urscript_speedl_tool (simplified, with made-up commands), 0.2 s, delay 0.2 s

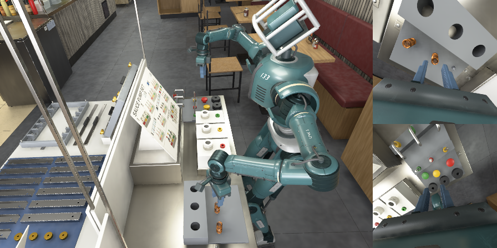R 61 650 1311, 0 100 0, 35 0 94, 27. L 74 817 575, 0 100 0, -35 0 94, 35. Base. Camera 913, -4 61 79, 100 6 0

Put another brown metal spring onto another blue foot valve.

right: speedl(in_tool([0.000, 0.000, 0.000, 0.00, 0.00, 0.00]), a=5)
right: rq_move(192)
left: speedl(in_tool([0.000, 0.001, 0.056, 0.00, 0.00, 0.00]), a=5)
left: rq_move(173)
set_base([0.000, 0.000, 0.00])
